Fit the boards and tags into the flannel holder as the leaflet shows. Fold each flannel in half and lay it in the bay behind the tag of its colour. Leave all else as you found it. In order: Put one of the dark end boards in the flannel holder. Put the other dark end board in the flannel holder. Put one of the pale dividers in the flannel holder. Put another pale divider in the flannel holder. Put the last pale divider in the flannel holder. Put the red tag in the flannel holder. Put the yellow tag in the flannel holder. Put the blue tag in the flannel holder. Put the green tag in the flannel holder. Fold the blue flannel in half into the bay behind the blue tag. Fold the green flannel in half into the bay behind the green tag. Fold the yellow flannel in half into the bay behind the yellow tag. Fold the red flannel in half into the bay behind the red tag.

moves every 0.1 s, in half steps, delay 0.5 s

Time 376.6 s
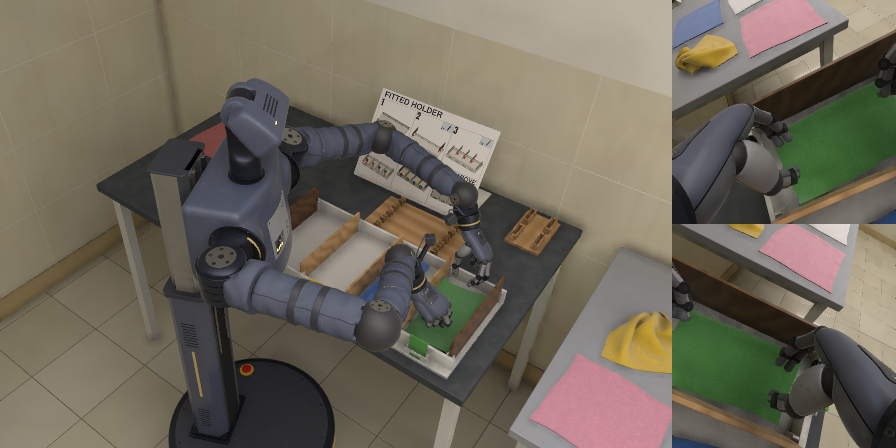C541 R566812529503595532579517441032t515523624i524570626m507570625r490540566l479539560e523737455 L591812562471595488421483559032t515477624i523430625m507430625r490460566l479461559e536758645

R500490500 L500496500
R500478500 L500494500
R500466500 L500492500
R500462502500498500500e497474496 L498490500
R500472504500492498500e496474498 L498488500
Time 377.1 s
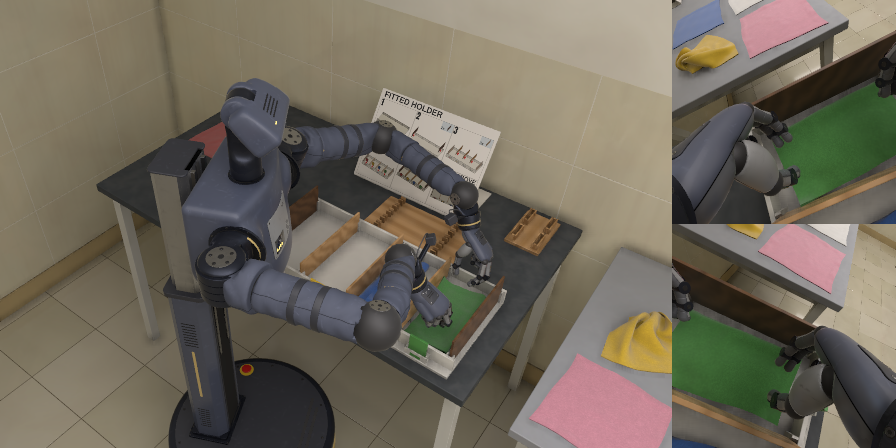C541 R566812528503595532579517441032t515523624i524570626m507570625r490540566l479539560e523737454 L591812562471595488421483559032t515477624i523430625m507430625r490460566l479461559e536758645

R501484506498486498500e497484496 L500486500
R503492508498480498500 L500486500
R505496511499476496500 L500484500
R502500512499472496500 L500482500
R502500514499470496500 L500480500
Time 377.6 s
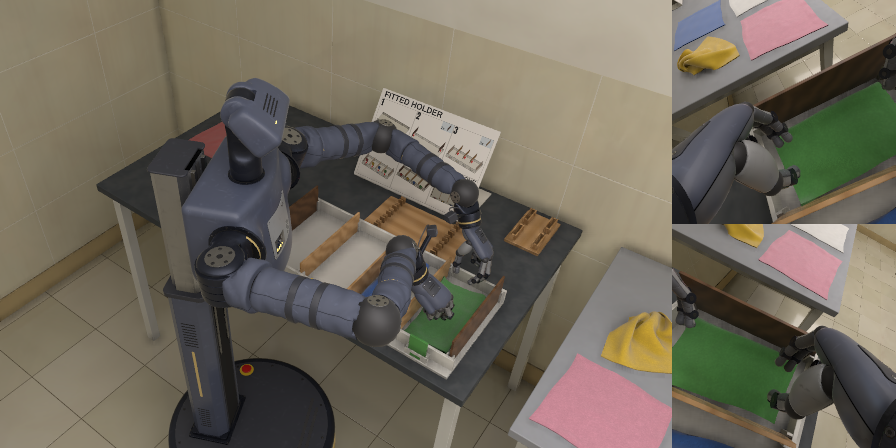C541 R566804529503595532581517443032t515523624i524570626m507570625r490540566l479539560e522731454 L591809562471595488421483559032t515477624i523430625m507430625r490460566l479461559e536757645

R504500515499472496500 L500480502
R504498513499472496500 L500480504500502500500
R504498513497472496500 L501482506498502500500
R504498513497472496500 L503482508498502498500
R502498514499470496500 L504482513498504498500
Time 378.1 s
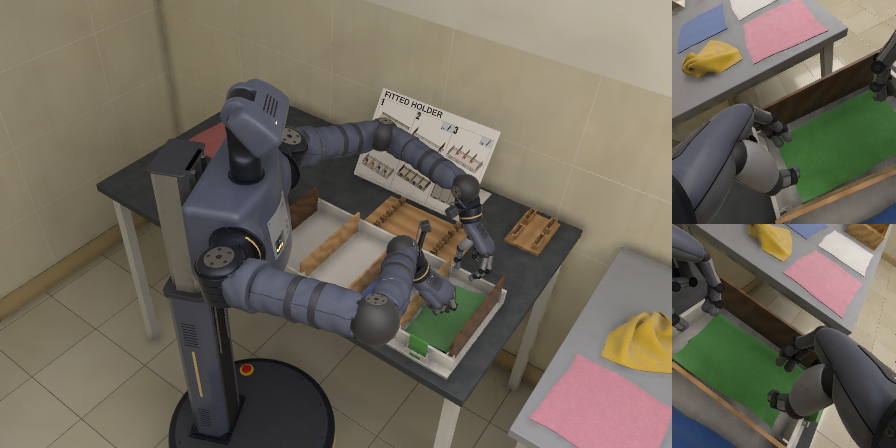C541 R567803532498595530592513464032t515523624i524570626m507570625r490540566l479539560e522730452 L591805562471595488421483559032t515477624i523430625m507430625r490460566l479461559e536755645

R502498514499470496500 L504482515497506496500
R504498515499472496500 L504484517497504496500
R504500515499472496500 L504486517496504498500
R502500514499472496500 L506484517496506498500
R502498512499472496500 L506484517497506496500
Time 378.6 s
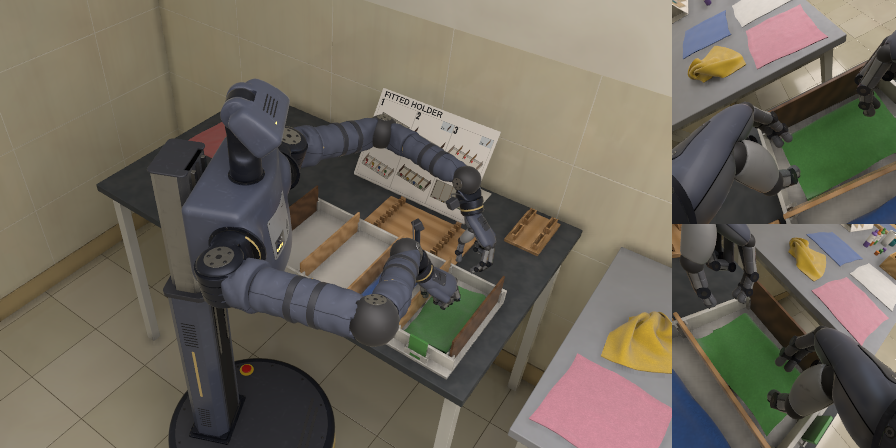C541 R568803535495596527599509488032t515523624i524570626m507570625r490540566l479539560e521730452 L592800564472595487422485560032t515477624i523430625m507430625r490460566l479461559e536754646

R504498513498472498500 L504484517497504496500
R504498515499472496500 L504484517496504498500e493488511
R502498514499470496500 L504484517496504498500
R502500514499470496500 L504484517499504496500
R502500514499472496500 L504486517499506496500
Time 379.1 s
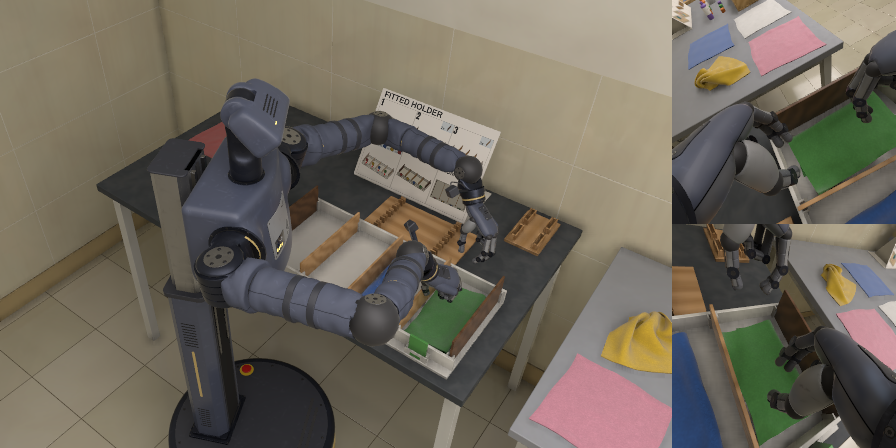C541 R568802539491597523599505515032t515523624i524570626m507570625r490540566l479539560e521730452 L593796568474596486424489565032t515477624i523430625m507430625r490460566l479461559e534753649

R504500515497472496500 L504484515496506498500
R504498515497472496500 L504486515496504498500
R502498512499472496500 L504488515498502498500
R502498512499472496500 L504490513498502498500
R502500514499472496500 L503490508498504498500
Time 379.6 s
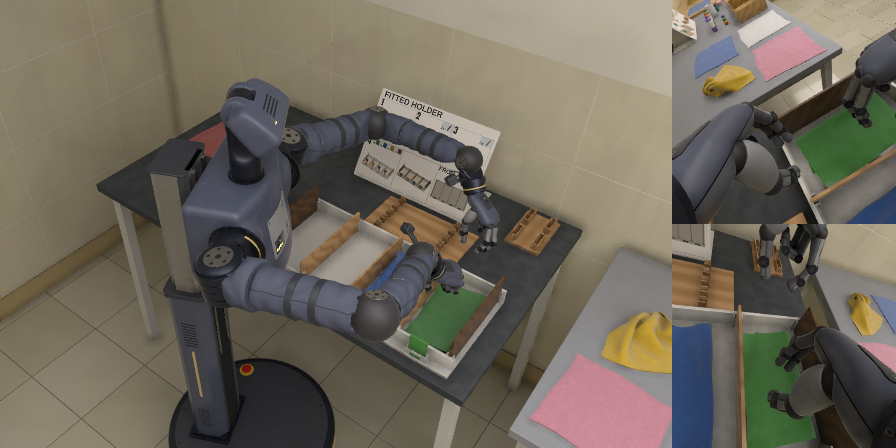C541 R570802543489598518590502545032t515523624i524570626m507570625r490540566l479539560e522728454 L595791573477596484427494569032t515477624i523430625m507430625r490460566l479461559e531751653

R502500512498472498500 L501492508498504498500
R503498510498476498500 L503492508498502498500
R501500510498480498500 L503492508
R501498508498484498500e505506511 L501494506498502498500
R501500504500488498500 L500494504
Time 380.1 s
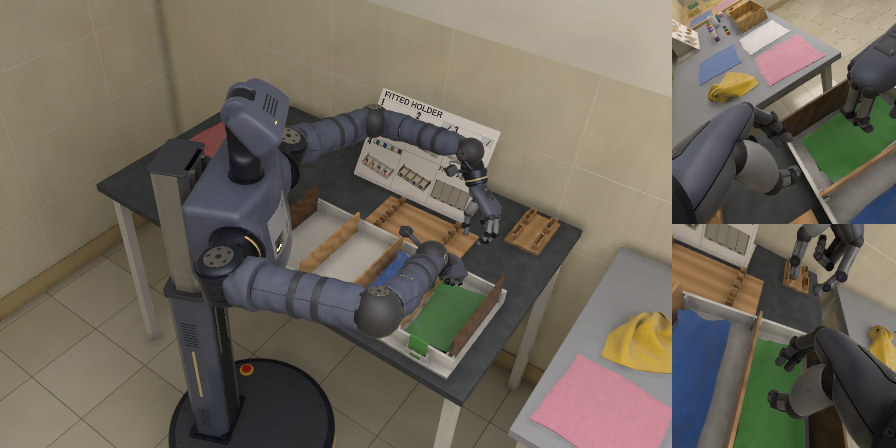C541 R570802547489599513576500565032t515523624i524570626m507570625r490540566l479539560e523729456 L596788576479596482429498571032t515477624i523430625m507430625r490460566l479461559e530750654

R500500504500492498500 L500496504
hold
hold
hold
Ri500502500
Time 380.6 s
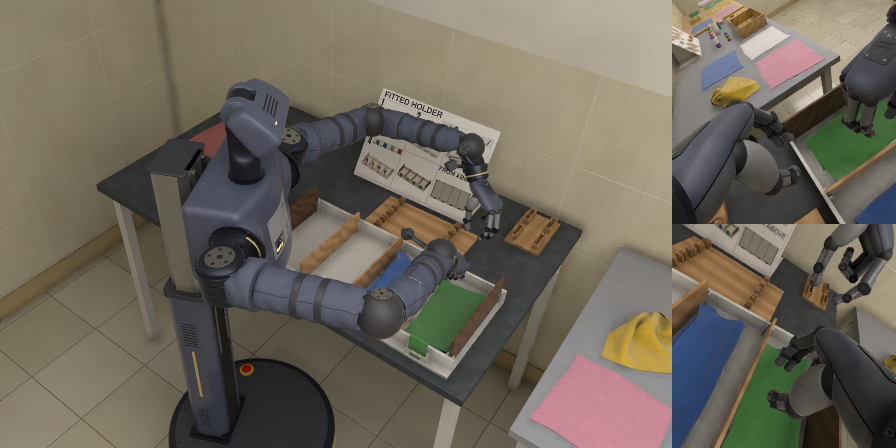C541 R571802549489599509562500579032t515523624i524570626m507570625r490540566l479539560e524733458 L597786578480596481431500572032t515477624i523430625m507430625r490460566l479461559e529750655

Rt500492502i499511502m499492496
Rt500479502i496523502m498481479
Rt500471499i494528499m499475460
Rt500474497i494523496m501484459
Ri495512496m501496477
Rm501498491
Rm500500495
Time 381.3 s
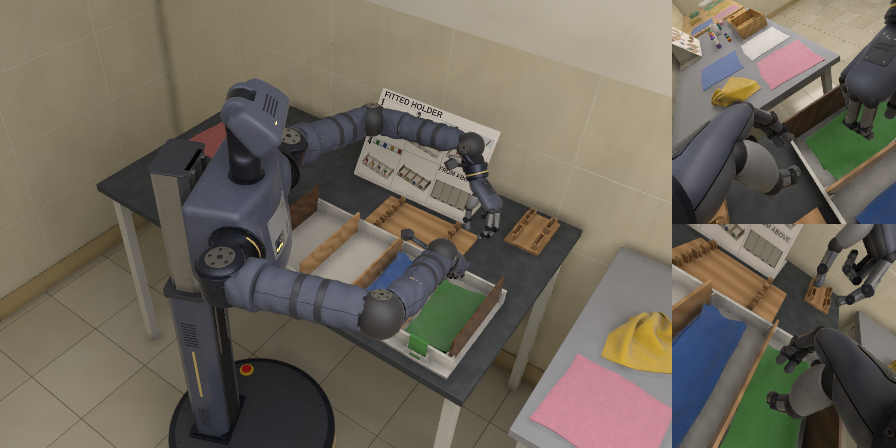C541 R571802550489599508560500580042t515514626i522583628m505559617r490540566l479539560e525733459 L597786579480596481431500572032t515477624i523430625m507430625r490460566l479461559e529750655

Ri500501500
hold
hold
hold
R500500498 L500500498
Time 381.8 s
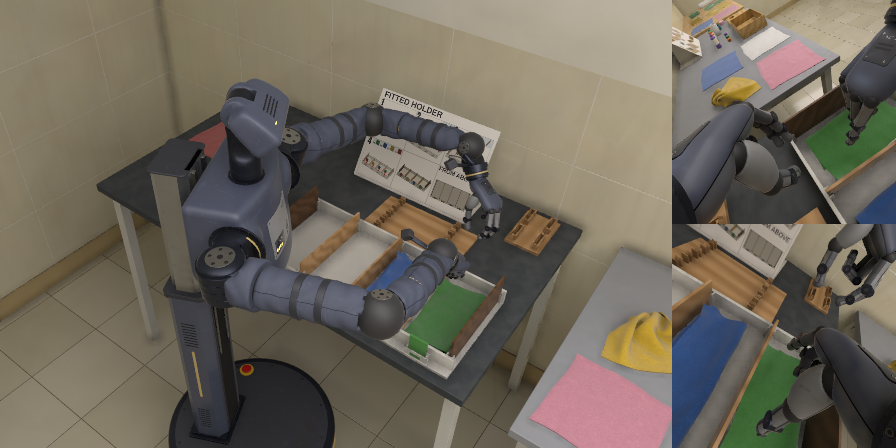C541 R571802550489599508560500580071t515488623i515605624m506543577r490540566l479539560e525733459 L597786579480596481431500572032t515477624i523430625m507430625r490460566l479461559e529750655

L500500496 B500500502
R500500496 L500500496500502500500 B500500504
R500498496 L500500496 B500500506
R499498494500502500500 L501498492 B500500508
R499500492 L501498488500502500500 B500500510
R500500488500502500500 L504500484500504500500 B500500511
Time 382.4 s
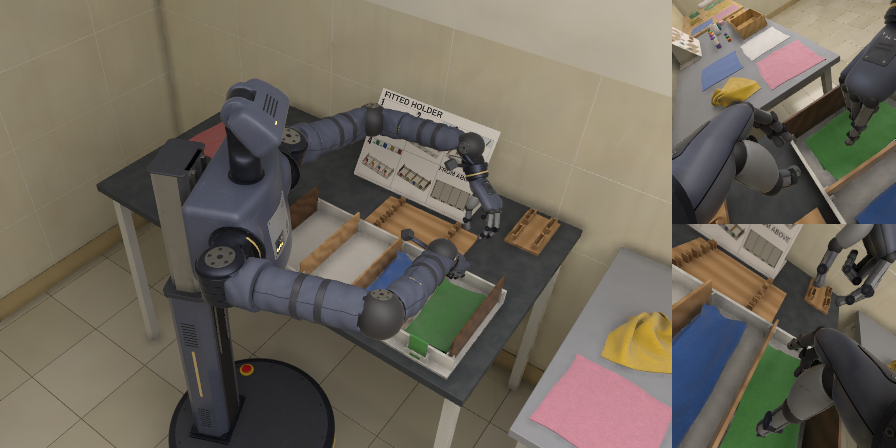C541 R571802550489599508560500580072t515488623i515606624m506544574r490540566l479539560e525734459 L597786579480596481431500572032t515477624i523430625m507430625r490460566l479461559e529750655

R500500484500504500500 L504500480500504500500 B500500512
R500500480500504500500 L505500476500504500500 B500500514
R501500478500504500500 L505500474500504500500 B500500516
R501500476500506500500 L505500472500504500500 B500500517
R501500472500506500500 L508498467500506500500 B500500518
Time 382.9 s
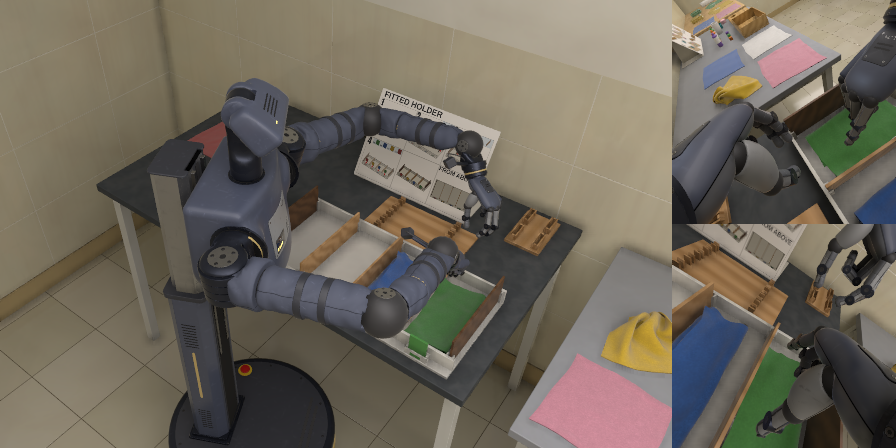C541 R571802552489599508558500581072t515488623i515606624m506544574r490540566l479539560e527733460 L596786581480596481430500572032t515477624i523430625m507430625r490460566l479461559e527751656

R500500470500506500500 L508498465500508500500 B500500519
R500500468500508500500 L509500461500508500500 B500500520
R502500466500508500500 L509500459500506500500 B500500521
R502498464500508500500 L509500459500506500500e521496474 B500500521
R500500464498508500500 L509500457500508500500e524492473 B500500522
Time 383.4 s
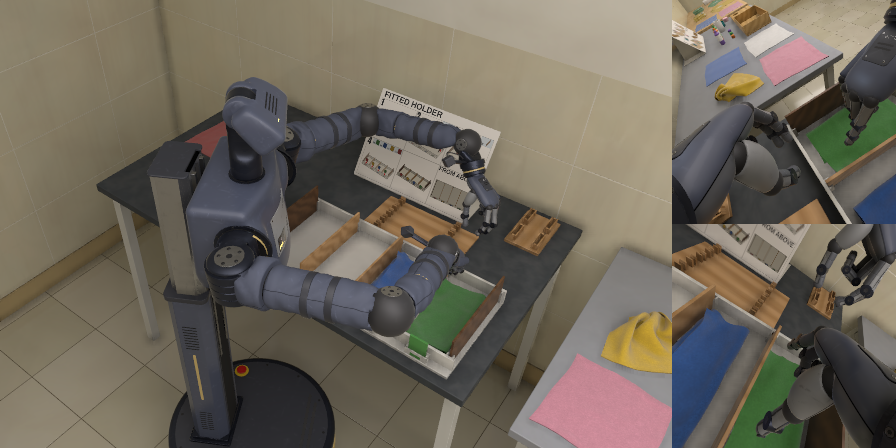C541 R571802553489599508557500582072t515488623i515606624m506544574r490540566l479539560e529732460 L596786583481596481429500570032t515477624i523430625m507430625r490460566l479461559e525751656

R501500462498508500500 L510500453500510498500e526498469 B500500523
R501500462500508500500 L510500453500508498500 B500500524
R503498460500508500500 L510500453500508500500 B500500524
R501500458500508500500e486488470 L512498451500508500500 B500500524
R501500458500510500500e486490470 L512498449500510500500 B500500523
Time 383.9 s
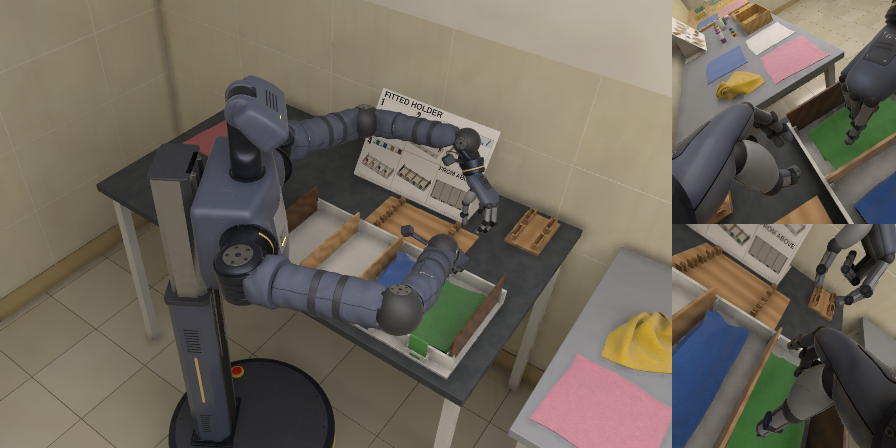C541 R571802554489599508557500582072t515488623i515606624m506544574r490540566l479539560e534730459 L595786584480596480429500570032t515477624i523430625m507430625r490460566l479461559e523751655

R501500458500510502500e484496466 L512500449500510500500 B500500523
R501500458500508502500e484496466 L512500449500508500500 B500500523
R503500458500508500500 L512500451500508500500 B500500523
R503500460500510500500 L510500453498510498500 B500500522
R501500460500510500500 L510500453498510498500 B500500522
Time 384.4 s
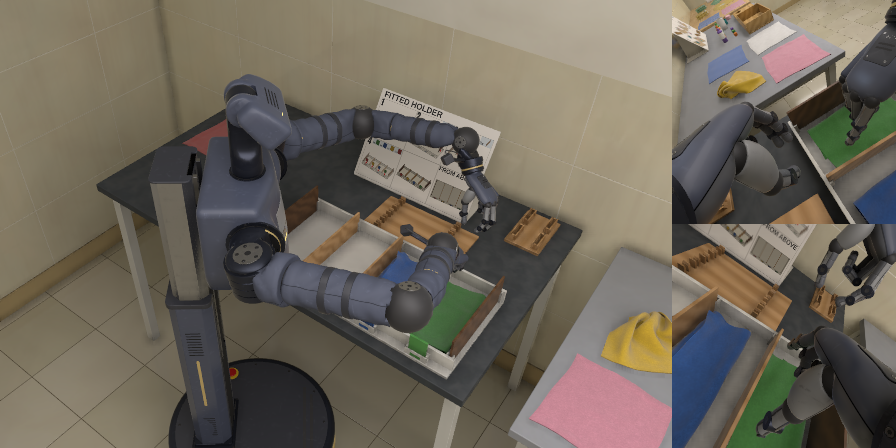C541 R571802555489599508556500583072t515488623i515606624m506544574r490540566l479539560e537729459 L595786585481596481428500569032t515477624i523430625m507430625r490460566l479461559e521751653

R501500462500508500500 L512498453500508500500 B500500521
R503500462498508500500 L512498453500508500500 B500500520
R501500462498508500500 L510500455500508500500 B500500519
R500500464500508500500 L509500457500508500500 B500500518
R502500466500508500500 L509500461500506500500 B500500516
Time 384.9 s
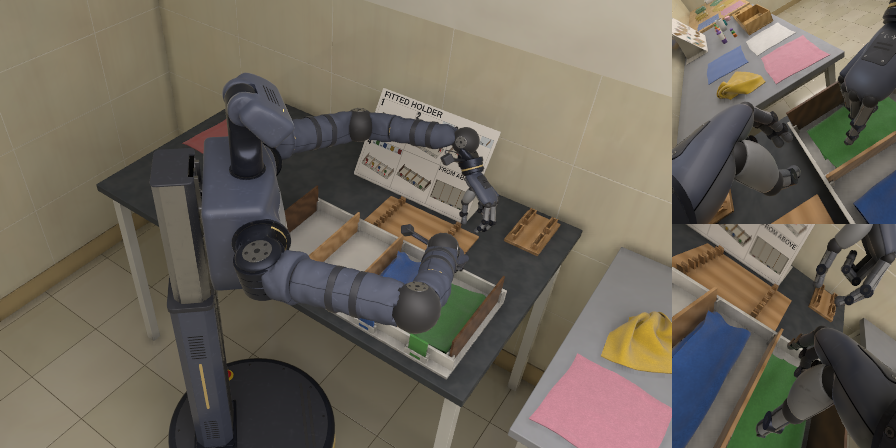C541 R571802555489599508557500583072t515488623i515606624m506544574r490540566l479539560e541728458 L595786585481596480429500570032t515477624i523430625m507430625r490460566l479461559e519751649

R502500468500506500500 L509500463500506500500 B500500515
R500500472500506500500 L508500465500506498500 B500500513
R501500474500506500500 L508498467500506498500 B500500512
R501500476500506500500e488496480 L506498470500506500500 B500500511
R501500478e490494485 L505500474500506500500 B500500509
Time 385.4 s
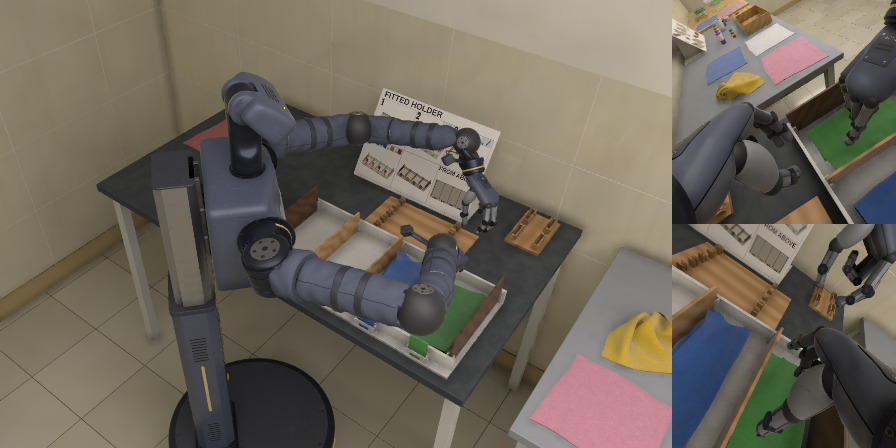C541 R571802554489599508557500582072t515488623i515606624m506544574r490540566l479539560e543728456 L595786584481596480429500570032t515477624i523430625m507430625r490460566l479461559e518751644

R500498482500504500500 L505500478 B500500507
R500498484500504500500 L504500480500502500500 B500500505
R500500486 L504500484500502500500 B500500503
R501500490500502500500 L501500488500502500500e505492493 B500500502
R501500494 L501500490500502500500
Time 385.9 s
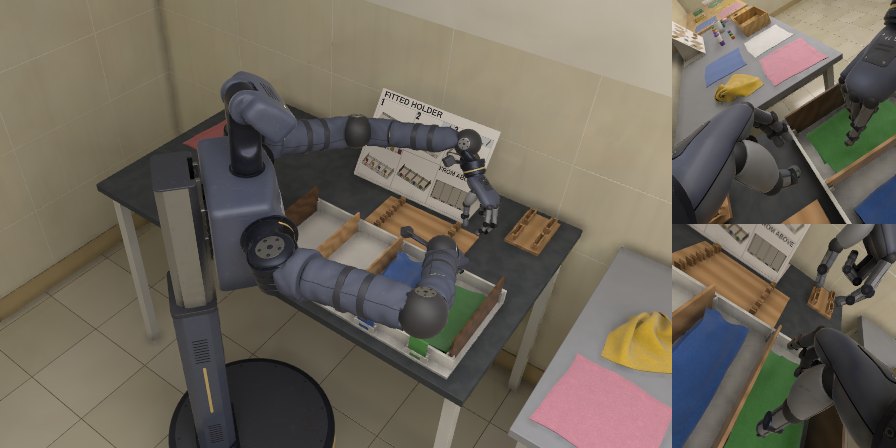C541 R571802552489599508558500582072t515488623i515606624m506544574r490540566l479539560e544728455 L596786582481596480430500571032t515477624i523430625m507430625r490460566l479461559e518751640

R499500494 L503500494500502500500
R499500496500502500500 L500500496
R500500498
hold
R500500498 L500500500
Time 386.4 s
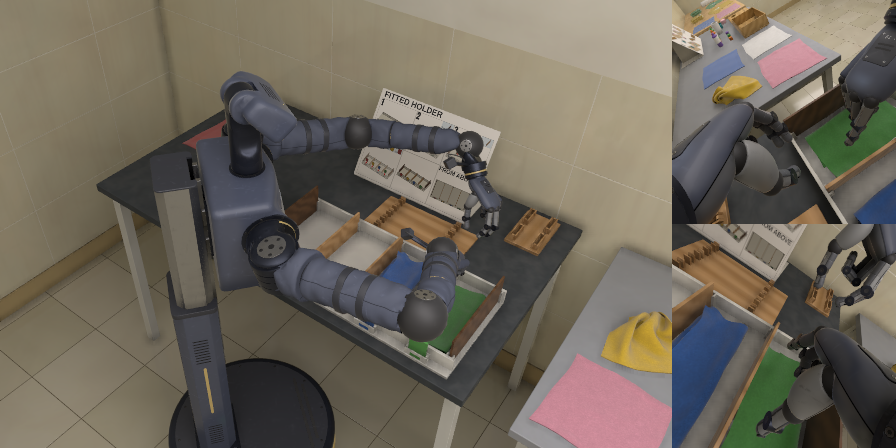C541 R571802551489599509559499581072t515488623i515606624m506544574r490540566l479539560e543728454 L596786580480596481430500572032t515477624i523430625m507430625r490460566l479461559e518750638

hold
hold
R500502500
R500510500502500502500
R500518500503498504500
R502528500505496507500
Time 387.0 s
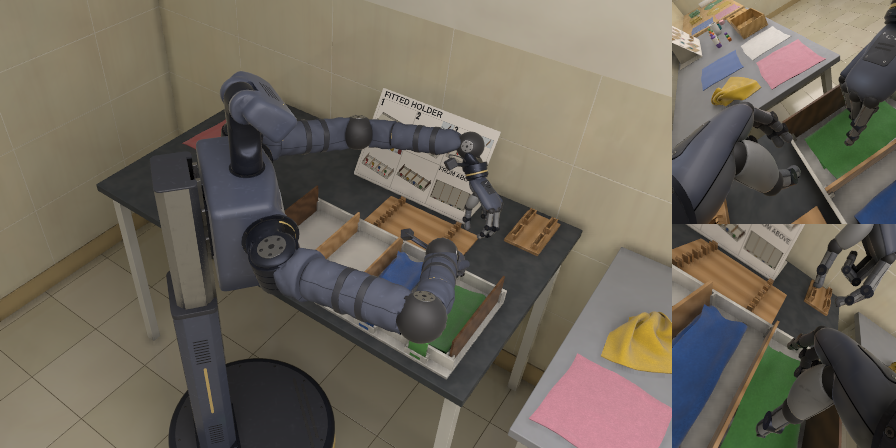C541 R571802550489599509559499581072t515488623i515606624m506544574r490540566l479539560e543728453 L597786579480596481431500572032t515477624i523430625m507430625r490460566l479461559e518749637

R504538502507496509500
R504544502509496509500
R502544502509496509500
R500540502507496507500
R498534504
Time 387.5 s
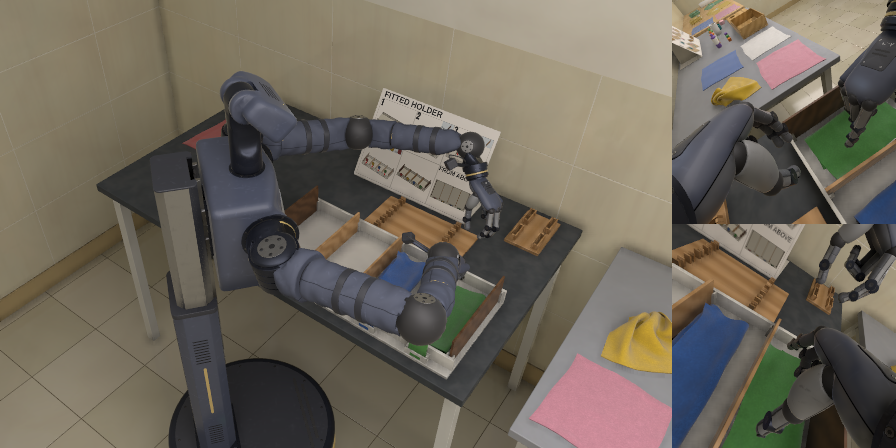C541 R571806550486598511558499581072t515488623i515606624m506544574r490540566l479539560e543730453 L597786579480596481431500572032t515477624i523430625m507430625r490460566l479461559e519749637

R496528503502498502500
R493526505
R493528505e507506511
R493528505
R494522503
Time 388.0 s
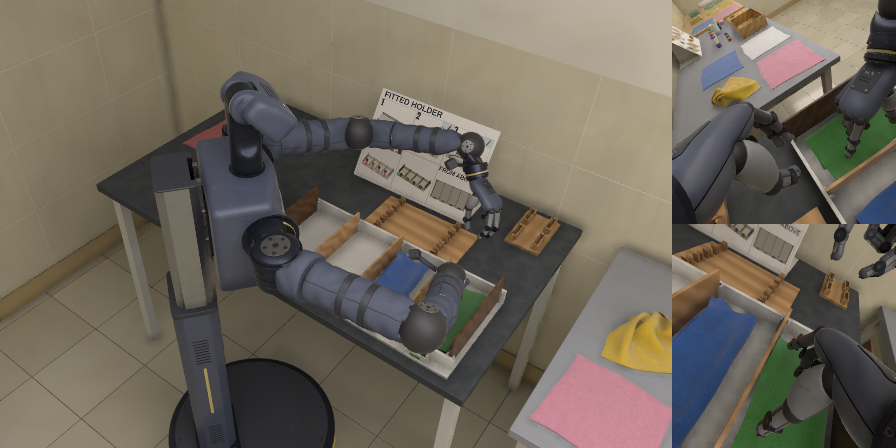C541 R571817551479596516555498583072t515488623i515606624m506544574r490540566l479539560e545738454 L597786579480596481431500572032t515477624i523430625m507430625r490460566l479461559e518749637

R494518503
R498514502
R498512500
R498512500
R500512500
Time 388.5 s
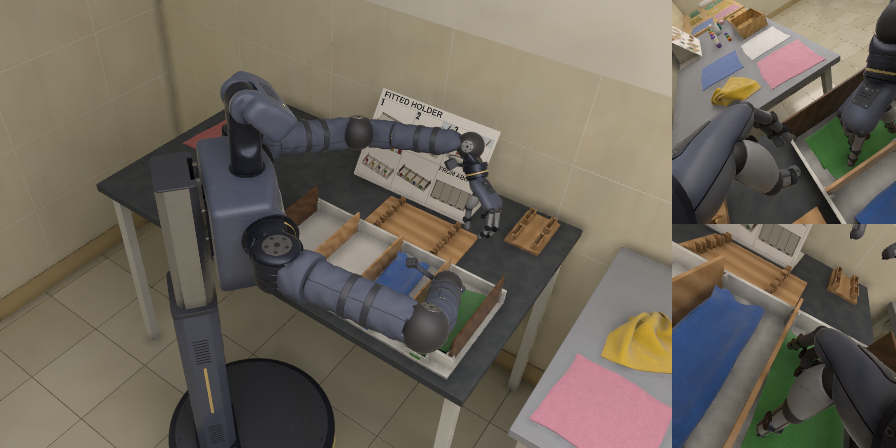C541 R570824552478596517555498584072t515488623i515606624m506544574r490540566l479539560e546741457 L597786579480596481431500572032t515477624i523430625m507430625r490460566l479461559e518749637

hold
R500502500
hold
hold
R500504500
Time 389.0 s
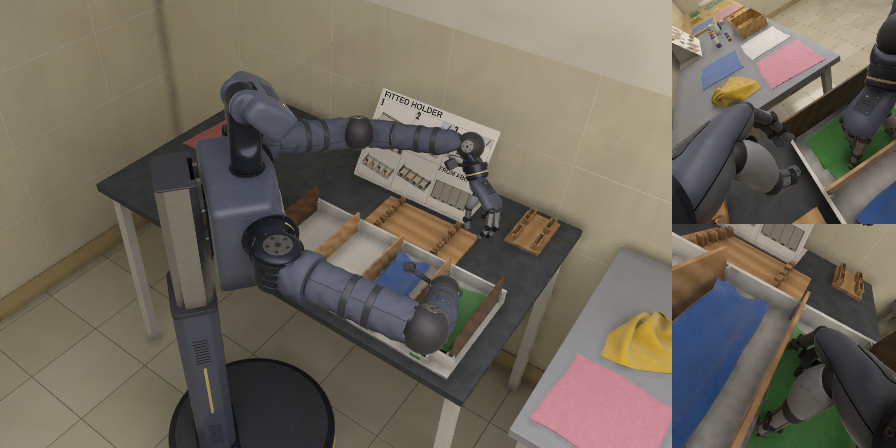C541 R569828553478596517555498584072t515488623i515606624m506544574r490540566l479539560e547742458 L597786579480596481431500572032t515477624i523430625m507430625r490460566l479461559e518749637

R500506498
R502504496502502498500
R505504495
R505506495
R505506495500502500500t498502500
R505504495
R507504493500502498500t496502500
R507504493
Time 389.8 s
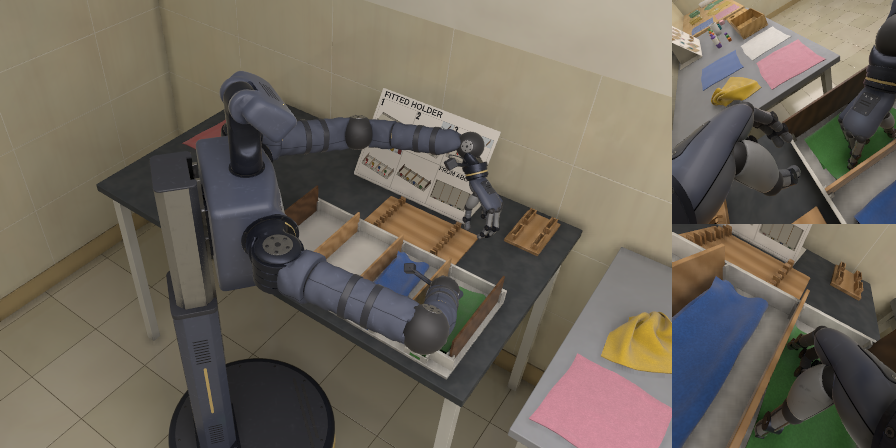C541 R570828552478596517556498583073t517487623i515606624m506544574r490540566l479539560e547743458 L596786579480596481431500572032t515477624i523430625m507430625r490460566l479461559e518749637

R507504493500502500500t495502500
R507504493
R507504495t495502500
R507504495502502498500t495503500i499500500
R507504495t495504500
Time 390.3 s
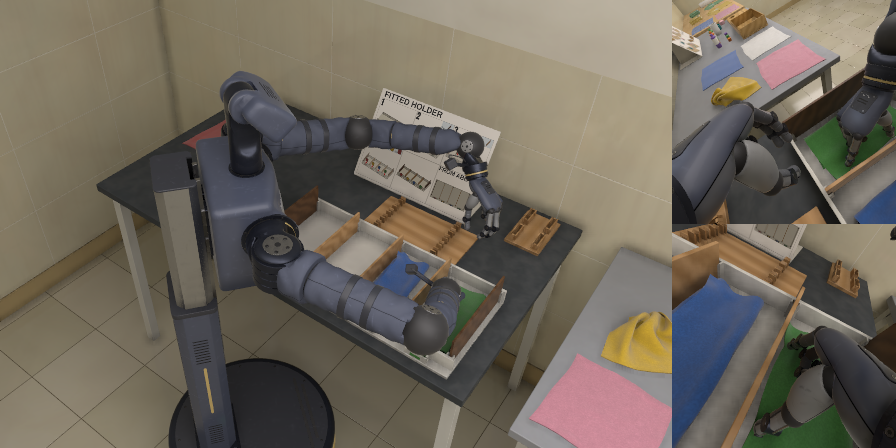C541 R571828551479596517557498582072t518488623i516606624m506544574r490540566l479539560e546743457 L596786579480596481431500572032t515477624i523430625m507430625r490460566l479461559e518749637

R505504495
R507506495500502500500
hold
hold
Rt495502500
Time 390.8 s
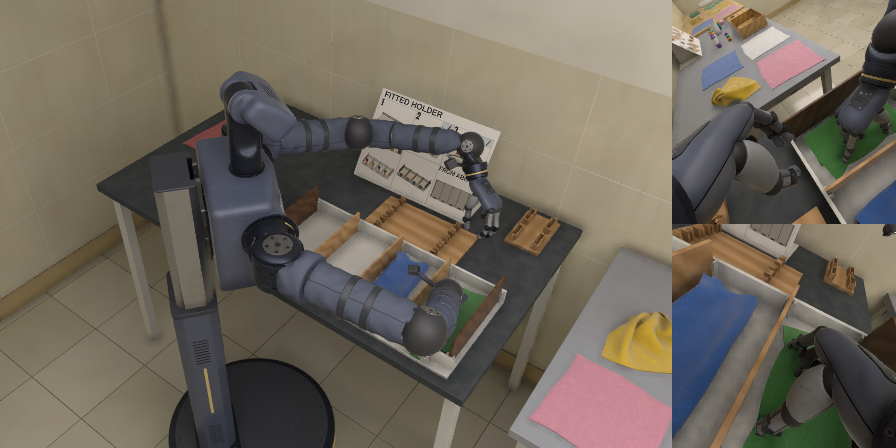C541 R572828550479596518558498581071t516489623i515606624m506544574r490540566l479539560e546743457 L596786579480596481431500572032t515477624i523430625m507430625r490460566l479461559e518749637

Ri501500500
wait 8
Ri499499500
hold
hold
hold
hold
hold
hold
hold
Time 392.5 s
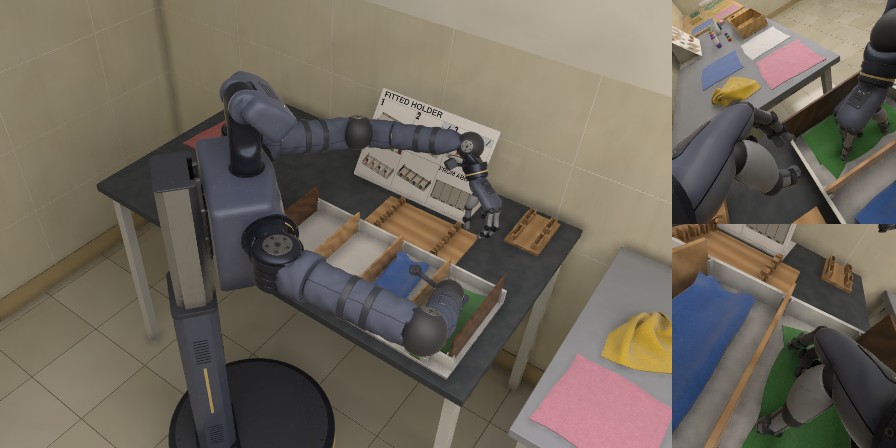C541 R573828550478596518559498580069t515490623i515604624m506544574r490540566l479539560e546743457 L596786579480596481431500572032t515477624i523430625m507430625r490460566l479461559e518749637

Rt495502500
Ri501498500
Ri501497501
Ri501496501
Ri500496501
Ri500495501
Ri500495501
Ri499495501
Ri499495501
Ri499495501
R500506496i500495501
Ri500496501
Ri500496501
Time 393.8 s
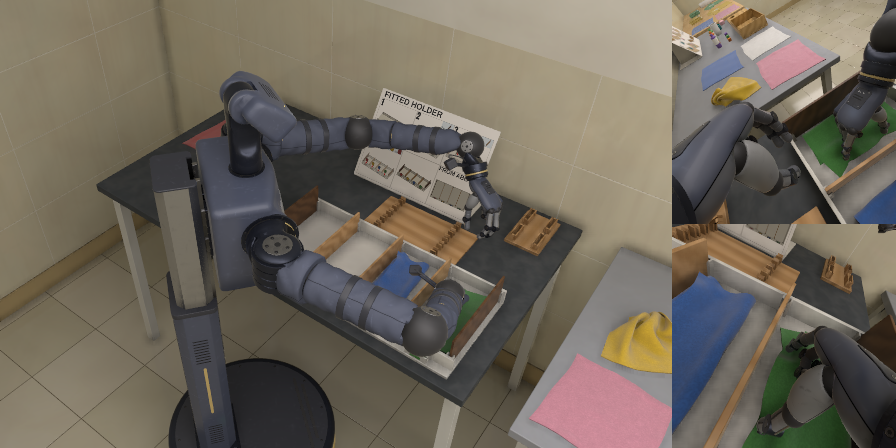C541 R573828550478596518559498580066t515490623i516599625m506544574r490540566l479539560e546743457 L596786579480596481431500572032t515477624i523430625m507430625r490460566l479461559e518749637

Rt497502500
hold
Ri500497501
Rt498502501
hold
Rt498501500i500498500
Rt499501500i500499500
Ri500500499
hold
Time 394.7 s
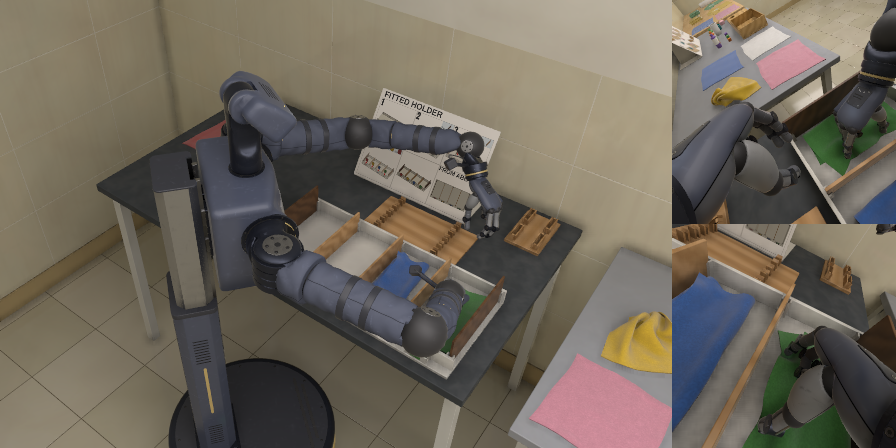C541 R573828550479596518559498580063t514491623i515595626m506544574r490540566l479539560e546743456 L596786579480596481431500572032t515477624i523430625m507430625r490460566l479461559e518749637

Rt499501500i500501500
Ri500500501
hold
Rt500501500
hold
Ri500501499
